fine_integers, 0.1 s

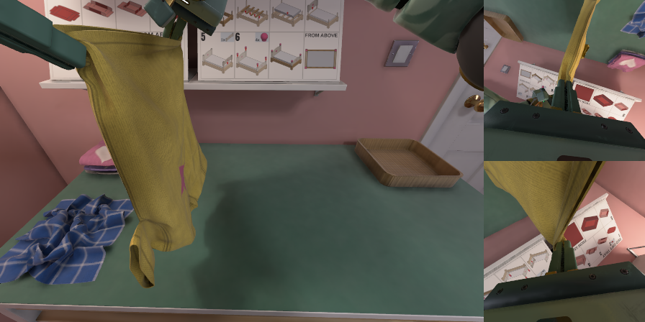R 630 130 456, 66 51 -55, -23 83 50, 3. L 390 156 455, 75 -26 -61, 21 97 -15, 3. Base. Head 0 36. Camera 193 0 478, 81 0 -58, 0 -100 0
62975,12968,45566,-188,22571,7381,253,38976,15562,45483,1553,22363,-2891,258,0,0,0,-10,6211

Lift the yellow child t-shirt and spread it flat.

62837,13803,45533,-842,22554,7292,145,38729,15239,45428,1101,22447,-3338,185,-1,-2,0,-9,6236
